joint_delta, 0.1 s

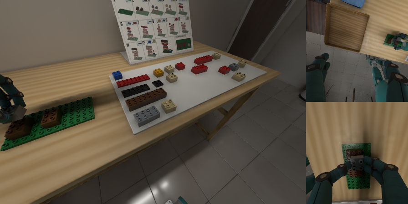R joints 102 12 -87 65 91 -77 85, 478 108 828, 0 -1 -100, 98 -21 0, 25, tips 0 -20 145, 12 22 146, -12 22 147. L joints 107 94 -68 96 -71 106 -60, 441 401 1124, 0 0 -100, 0 -100 0, 126, tips 0 75 145, 12 -74 147, -12 -74 147. Torso joints 454. Base. Head -39 46. Camera 169 -50 999, 54 -44 -72, -63 -78 0

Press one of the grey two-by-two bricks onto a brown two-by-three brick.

R496479499472494505493485t500528487i500478492m500477491 E501500
